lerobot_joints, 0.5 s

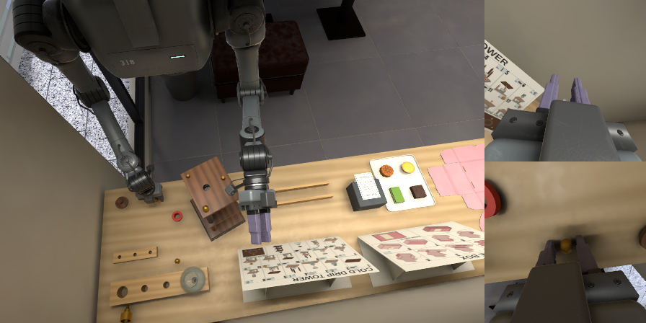R joints -19 8 -19 91 -4 -70 25, 268 -166 14, 1 0 -100, 0 -100 0, 38. L joints -5 6 -6 124 2 -45 46, 570 212 447, 96 -7 -28, 13 -76 63, 26. Torso joints 617. Base. Camera 683 144 1164, -42 7 -90, 15 99 0
{"right_j1.pos": -19.0, "right_j2.pos": 8.4, "right_j3.pos": -19.2, "right_j4.pos": 91.2, "right_j5.pos": -3.9, "right_j6.pos": -70.2, "right_j7.pos": 24.6, "right_grip.pos": 41, "left_j1.pos": -4.9, "left_j2.pos": 5.8, "left_j3.pos": -6.3, "left_j4.pos": 123.9, "left_j5.pos": 1.6, "left_j6.pos": -44.8, "left_j7.pos": 46.0, "left_grip.pos": 28, "t1.pos": 617.3, "forward.pos": 0.0, "left.pos": 0.0, "turn_left.pos": 0.0}

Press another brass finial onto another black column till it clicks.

{"right_j1.pos": -19.0, "right_j2.pos": 8.4, "right_j3.pos": -19.0, "right_j4.pos": 91.2, "right_j5.pos": -4.0, "right_j6.pos": -70.2, "right_j7.pos": 24.5, "right_grip.pos": 10, "left_j1.pos": -4.9, "left_j2.pos": 5.8, "left_j3.pos": -6.3, "left_j4.pos": 123.9, "left_j5.pos": 1.6, "left_j6.pos": -44.8, "left_j7.pos": 46.0, "left_grip.pos": 28, "t1.pos": 617.3, "forward.pos": 0.0, "left.pos": 0.1, "turn_left.pos": 0.0}
